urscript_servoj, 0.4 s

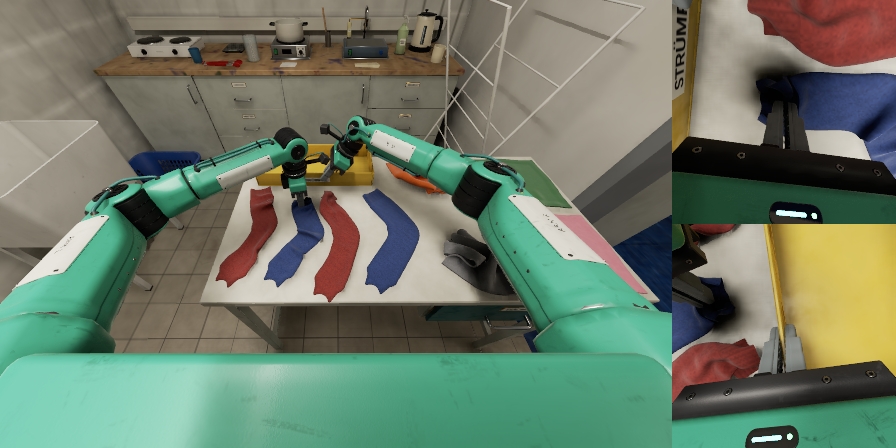R joints 77 10 -83 51 -74 64 -57, 755 42 905, -1 57 -82, 100 0 -1, 5. L joints 71 26 -77 83 74 -92 -23, 650 116 885, -2 -1 -100, -98 -21 2, 3. Torso joints 642. Base. Head 0 52. Camera 133 0 1426, 62 0 -79, 0 -100 0
servoj([1.3423, 0.1776, -1.4477, 0.8870, -1.2922, 1.1245, -1.0024]) # right
rq_move(244) # right
servoj([1.2457, 0.4565, -1.3473, 1.4537, 1.2865, -1.6111, -0.4033]) # left
rq_move(247) # left
set_torso([0.642])
set_base([0.000, 0.000, 0.0000])
set_head([-0.0010, 0.9007])

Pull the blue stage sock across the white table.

servoj([1.3430, 0.1817, -1.4482, 0.8920, -1.2959, 1.1194, -1.0042]) # right
rq_move(158) # right
rq_move(255) # left
set_head([0.0003, 0.9007])
